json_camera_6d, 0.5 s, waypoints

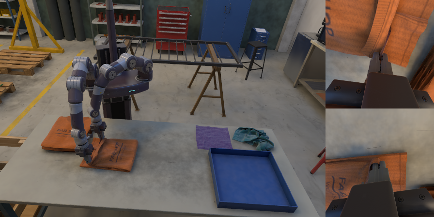R -462 327 1357, 9 84 53, -99 4 10, 2. L -431 202 1541, 9 81 58, -99 3 11, 6. Base. Camera 1952, 5 -81 -58
{"right": {"position": [-0.462, 0.327, 1.357], "rotation": [-0.059, 0.538, -0.841, -0.995, 0.041, 0.096], "gripper": 0.002}, "left": {"position": [-0.431, 0.202, 1.541], "rotation": [-0.068, 0.581, -0.811, -0.994, 0.032, 0.106], "gripper": 0.006}, "base": [0.000, 0.000, 0.000]}

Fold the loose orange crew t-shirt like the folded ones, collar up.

{"right": {"position": [-0.395, 0.277, 1.316], "rotation": [-0.093, 0.539, -0.837, -0.990, 0.040, 0.136], "gripper": 0.000}, "left": {"position": [-0.363, 0.154, 1.498], "rotation": [-0.101, 0.586, -0.804, -0.993, -0.005, 0.121], "gripper": 0.006}, "base": [0.000, 0.000, 0.000]}
